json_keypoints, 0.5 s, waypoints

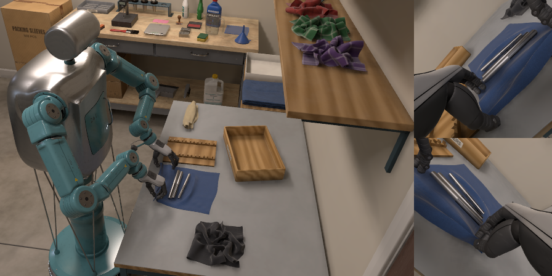R 387 -98 830, 1 0 -100, 100 7 1, 1, tips 16 39 123, 21 54 124, 4 55 124. L 380 105 819, 11 0 -99, -99 6 -11, 62, tips 15 -10 124, 21 -86 126, 4 -86 125. Base. Camera 673 -1177 1960, -7 80 -59, 99 13 6
{"right": {"points": [385.6, -98.5, 950.1, 377.0, -98.7, 830.0, 397.4, -97.2, 830.3], "thumb": [15.6, 39.0, 122.6], "index": [20.6, 54.0, 124.1], "middle": [4.4, 55.1, 124.3]}, "left": {"points": [366.5, 104.9, 937.8, 339.4, 107.2, 814.0, 420.5, 101.9, 823.2], "thumb": [15.4, -9.6, 124.2], "index": [21.3, -86.3, 125.5], "middle": [4.2, -86.4, 125.5]}, "base": [0.0, 0.0, 0.000]}

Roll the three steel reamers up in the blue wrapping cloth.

{"right": {"points": [385.5, -98.6, 950.1, 377.1, -98.8, 830.0, 397.1, -97.4, 830.3], "thumb": [16.8, 48.5, 119.3], "index": [20.1, 46.5, 121.0], "middle": [4.3, 52.5, 122.8]}, "left": {"points": [380.2, 104.3, 933.1, 338.0, 107.0, 812.5, 425.9, 101.4, 813.7], "thumb": [15.8, -3.5, 124.2], "index": [21.3, -86.4, 125.9], "middle": [4.3, -86.8, 125.5]}, "base": [0.0, 0.2, 0.000]}
